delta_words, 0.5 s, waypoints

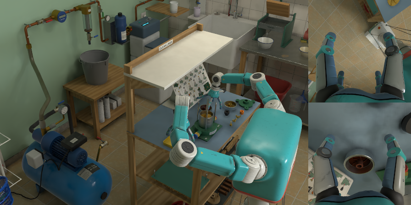R 401 1437 2167, -16 99 -5, -36 -11 -93, 126, tips 0 -75 122, 74 0 122, 0 103 101, -103 0 102. L 134 1173 1463, 0 100 0, 47 0 88, 126, tips 0 73 123, 73 0 123, 0 -73 123, -73 0 123. Base. Camera 1486, 0 55 84, 100 0 0

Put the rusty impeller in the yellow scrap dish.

R left 12 up 11 near 5 tipaway 1 tipright 3t500498499i502500499m500490509r507500506 L right 0 B500500500
